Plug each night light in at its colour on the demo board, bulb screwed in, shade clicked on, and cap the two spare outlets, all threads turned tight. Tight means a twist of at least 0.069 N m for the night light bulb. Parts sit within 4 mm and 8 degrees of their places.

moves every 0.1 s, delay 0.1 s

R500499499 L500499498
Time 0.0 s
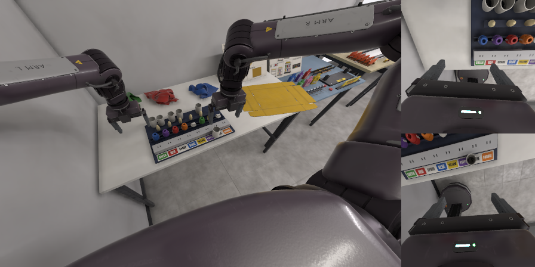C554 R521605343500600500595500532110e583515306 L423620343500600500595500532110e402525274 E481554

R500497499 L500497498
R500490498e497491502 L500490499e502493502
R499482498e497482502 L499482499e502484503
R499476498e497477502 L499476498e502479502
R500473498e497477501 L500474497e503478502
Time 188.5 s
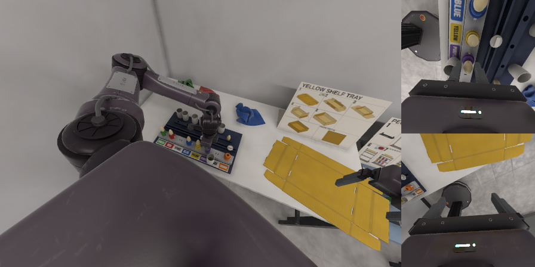C557 R608604260500600500572500430110e605515188 L506664333500600500522500597031e440563344 E544557

L499499499500442500500
L499499499500443500500
L499500499500443500500
L500499500500442500500
L500499499500442500500
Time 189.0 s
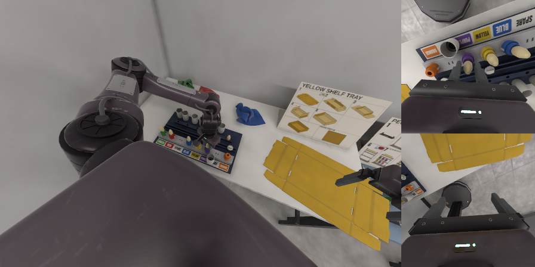C557 R608604260500600500572500430110e605514188 L506664333500600500423500563031e439565344 E544557

L499500499500442501500e502503500
L499500499500442501500
L500499499501443500500
L500499499501443500500
L500499499500442500500
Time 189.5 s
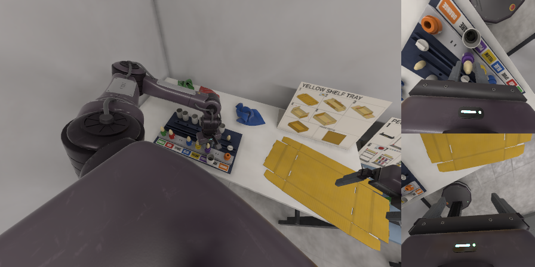C557 R608604260500600500572500430110e605515188 L506664333500600500409500459031e438567343 E544557

L500500499500442500500e501503500
L499500499500442500500
L500499500500442500500
L499499500500443500500
L499499499500450500500
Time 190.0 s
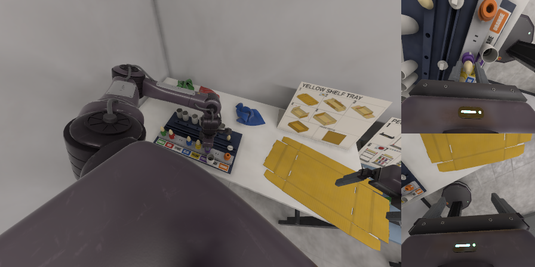C557 R608604260500600500572500430110e605515188 L506664333500600500496500400031e437570342 E544557

L499500498500460500469
L500500499500476500500
L500499499500491500500
hold
L499499499500502500500
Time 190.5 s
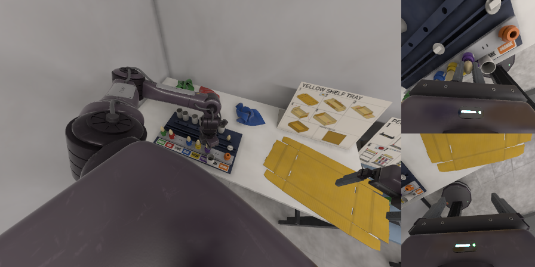C557 R608604260500600500572500430110e605514188 L506664333500600500545500411019e437571341 E544557

L499499499500520500500e503496502
L500499499500543500500
L500499499500555500500
L499499499500557500500
L499499499500558500500
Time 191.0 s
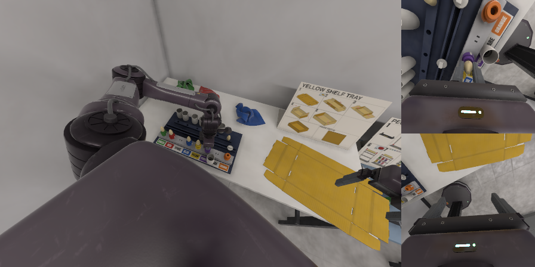C557 R608604260500600500572500430110e605515188 L506664333500600500471500404019e437570342 E544557

L499499499500558500500e504494503
L499499499500558500500
L499499499500558500500
L499499499500558500500
L499499499500557500500
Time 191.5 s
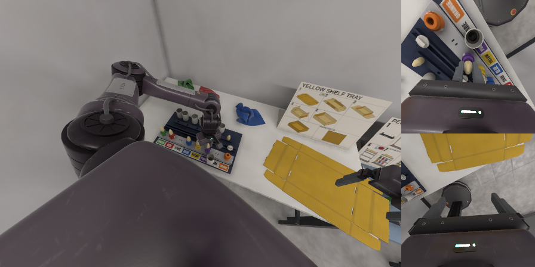C557 R608604260500600500572500430110e605514188 L506664333500600500404500473019e438567343 E544557

L499499499500558500500e506496502
L499499499500558501500
L499499499501558501500
L499499499501557500500e505493503
L499499499500557500500
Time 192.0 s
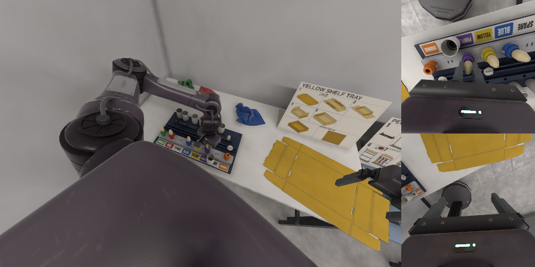C557 R608604260500600500572500430110e604515188 L506665333500600500433500574019e439566343 E544557

L499499499500558500500
L499499499500558500500
L499499499500558500500
L499499499500558500500
L499499499500557500500
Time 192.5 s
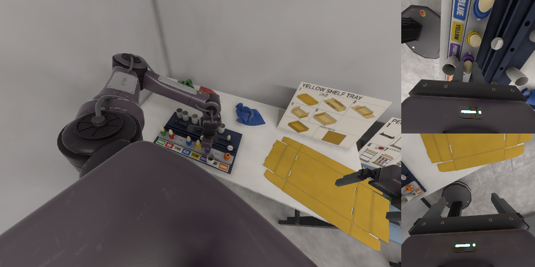C557 R608604260500600500572500430110e604515188 L506665333500600500546500589019e440562344 E544557

L499499499500550500500e505495502
L499499499500541500500
L499499499500525500500
L499499499500509500500
hold
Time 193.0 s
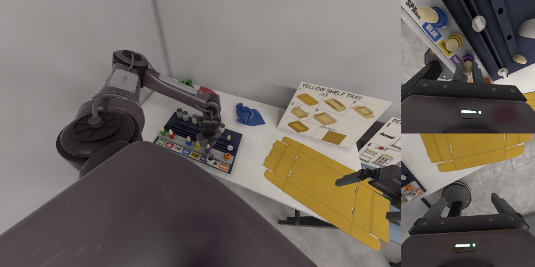C557 R608604260500600500572500430110e604514188 L506665333500600500589500545019e441561345 E544557

hold
L499499499500500500512
hold
hold
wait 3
L500499500500490500500
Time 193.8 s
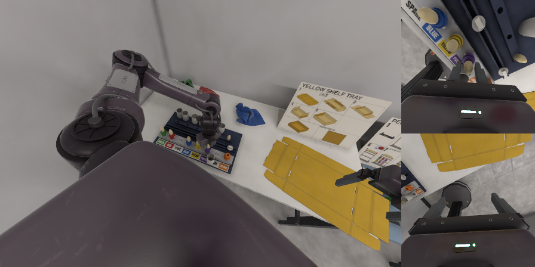C557 R608604260500600500572500430110e605515188 L506665333500600500589500545031e441561345 E544557

L500499500500468500500
L500500499500450500500
L499500499500443500500e502505499
L499499499501442500500
L499499499500442500500
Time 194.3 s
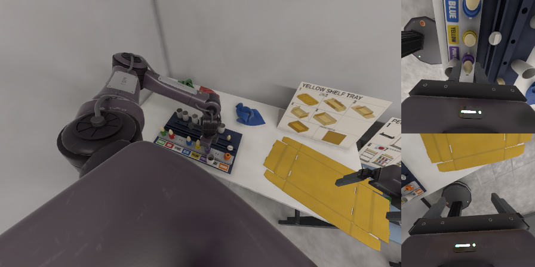C557 R608604260500600500572500430110e605514188 L506664333500600500532500595031e441562345 E544557

L500499499500443500500
L500500499500443500500
L500500499500442500500e503502500
L499499500500442500500
L500499500500442500500
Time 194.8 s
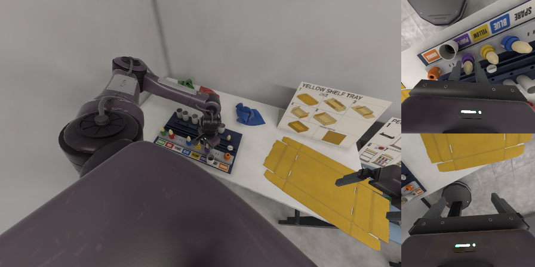C557 R608604260500600500572500430110e605514188 L506664333500600500422500563031e439565344 E544557

L499500499500442500500
L499499499500443500500
L499499499500443500500
L500499499500442500500
L500500499500442501500e503502501
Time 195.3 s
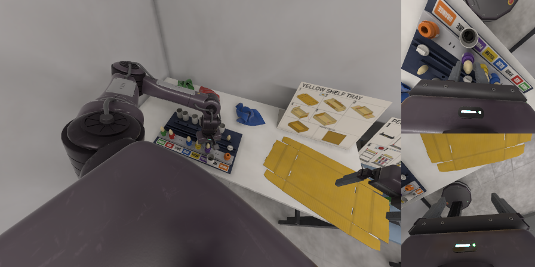C557 R608604260500600500572500430110e605515188 L506664333501600500409500459031e438568342 E544557

L499500499500442501500
L500499499500442500500
L499499499500443500500
L499499499500442500500
L499500499500446500500
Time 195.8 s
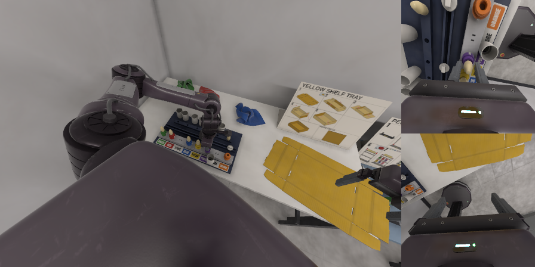C557 R608604260500600500572500430110e605514188 L506664333500600500496500400031e437570342 E544557

L500500499500454500500
L500499499500467500469
L500499499500484500500
hold
hold
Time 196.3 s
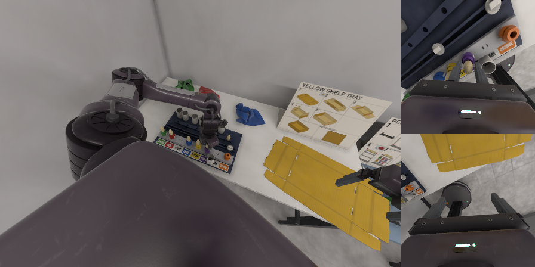C557 R608604260500600500572500430110e605514188 L506664333500600500545500411031e437572341 E544557

L499499499500500500500
hold
hold
hold
L499499499500509500500e503497502
L499500499500532500500
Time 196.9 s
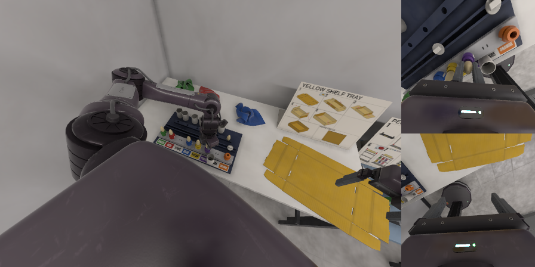C557 R608604260500600500572500430110e605514188 L506664333500600500544500410019e437572341 E544557

L499500499500550500500
L499500499500556500500
L499500499500558500500
L499500499500558500500e505494503
L499500499500558500500
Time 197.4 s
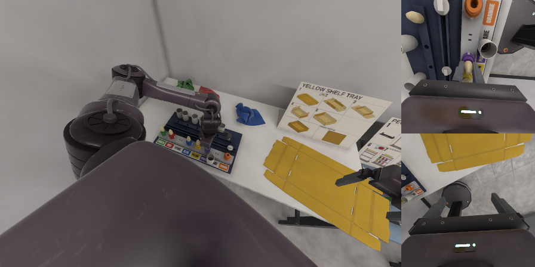C557 R608604260500600500572500430110e605514188 L506665333500600500451500413019e437570342 E544557

L499500499500558500500
L499500499500558500500
L499500499500558500500
L499500499500558500500
L499500499500558500500e506494503
